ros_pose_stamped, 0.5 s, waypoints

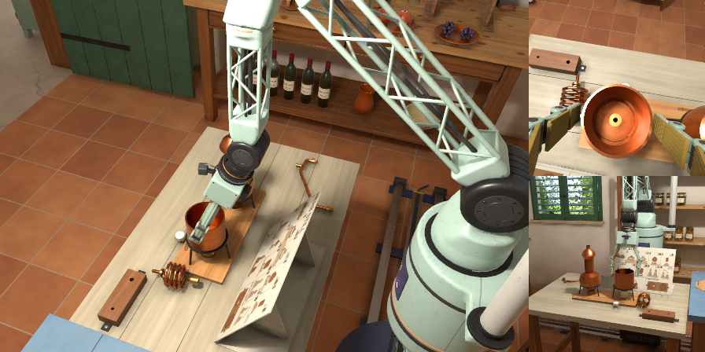R 698 19 171, 38 1 -92, 3 -100 0, 132. Camera 281 789 1195, 22 -68 -70, -94 -33 3
pose: {position: {x: 0.6976, y: 0.0192, z: 0.1706}, orientation: {x: -0.981, y: -0.013, z: -0.194, w: 0.003}}
gripper: {position: 0.1316}

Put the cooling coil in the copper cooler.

pose: {position: {x: 0.6789, y: 0.0212, z: 0.2119}, orientation: {x: -0.981, y: -0.011, z: -0.196, w: 0.002}}
